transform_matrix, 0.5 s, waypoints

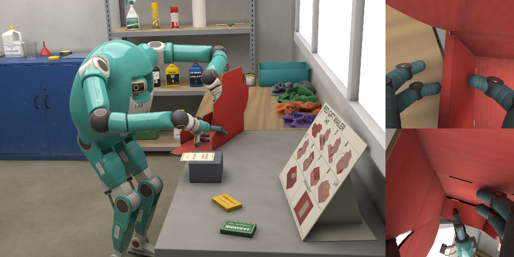R 574 -103 840, 23 83 -51, -94 5 -34, 74, tips 0 -46 145, 12 45 146, -12 45 147. L 569 103 842, 52 2 -86, 0 -100 -2, 46, tips 0 33 133, 12 -41 147, -12 -18 129. Base. Camera 1409 -1762 1463, -47 83 -30, 88 48 -4
right matrix: 0.260 -0.938 0.227 0.574 -0.555 0.047 0.831 -0.103 -0.790 -0.342 -0.508 0.840; gripper: 0.074; thumb: 0.000 -0.046 0.145; index: 0.012 0.045 0.146; middle: -0.012 0.045 0.147
left matrix: 0.855 -0.003 0.518 0.569 -0.014 -1.000 0.018 0.103 0.518 -0.023 -0.855 0.842; gripper: 0.046; thumb: 0.000 0.033 0.133; index: 0.012 -0.041 0.147; middle: -0.012 -0.018 0.129
base: 0.000 0.000 0.000

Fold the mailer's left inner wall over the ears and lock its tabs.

right matrix: 0.260 -0.938 0.227 0.575 -0.555 0.047 0.831 -0.104 -0.790 -0.342 -0.508 0.839; gripper: 0.088; thumb: 0.000 -0.047 0.145; index: 0.012 0.071 0.144; middle: -0.012 0.045 0.146
left matrix: 0.856 -0.003 0.518 0.572 -0.015 -1.000 0.020 0.103 0.517 -0.025 -0.855 0.841; gripper: 0.043; thumb: 0.000 0.031 0.131; middle: -0.012 -0.017 0.129
